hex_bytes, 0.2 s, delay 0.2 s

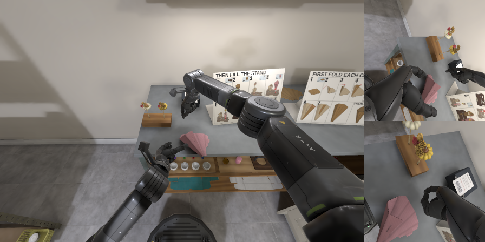R 48 523 503, 27 86 -44, -42 52 75, 0, tips 33 78 94, 29 109 121, 5 40 64, -10 38 58, -22 38 55. L -21 494 314, 68 24 69, 65 -63 -42, 91, tips 15 6 124, 24 -99 125, 6 -103 125, -9 -40 66, -21 -39 59. Base. Head 0 47. Camera 629, 0 73 68, 100 0 0

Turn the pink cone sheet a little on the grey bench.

7EC78483275E8F696EFFF80080080080080080080080080080080080080080080081B7B18327748856514008007DF8028008387FF80082E800800800800800800800800800800800800
